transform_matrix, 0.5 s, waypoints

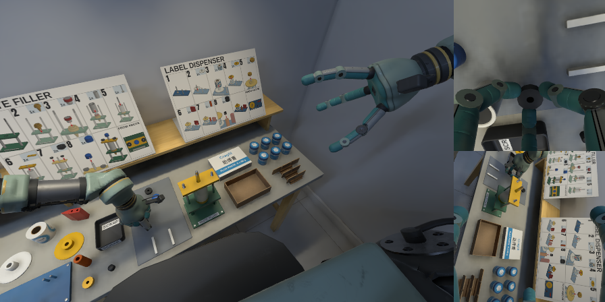R 338 -329 1272, 38 71 -60, 90 -15 40, 142, tips 0 -82 147, 71 41 147, -71 41 147. L 444 166 846, 0 0 -100, -88 -48 0, 25, tips 0 21 146, 17 -10 145, -18 -11 145. Base. Camera 100 -28 1499, 64 -23 -73, -34 -94 0
right matrix: -0.193 0.905 0.380 0.338 0.691 -0.150 0.707 -0.329 0.697 0.399 -0.596 1.272; gripper: 0.142; thumb: 0.000 -0.082 0.147; index: 0.071 0.041 0.147; middle: -0.071 0.041 0.147
left matrix: 0.479 -0.878 0.001 0.444 -0.878 -0.479 -0.003 0.166 0.003 0.000 -1.000 0.846; gripper: 0.025; thumb: 0.000 0.021 0.146; index: 0.017 -0.010 0.145; middle: -0.018 -0.011 0.145
base: 0.000 0.000 0.000

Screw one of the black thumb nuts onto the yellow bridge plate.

right matrix: -0.193 0.904 0.381 0.338 0.692 -0.150 0.706 -0.329 0.696 0.400 -0.597 1.272
left matrix: 0.838 -0.546 0.004 0.436 -0.546 -0.838 0.000 0.077 0.003 -0.002 -1.000 1.000; gripper: 0.010; thumb: 0.000 0.014 0.143; index: 0.010 -0.005 0.141; middle: -0.011 -0.005 0.141
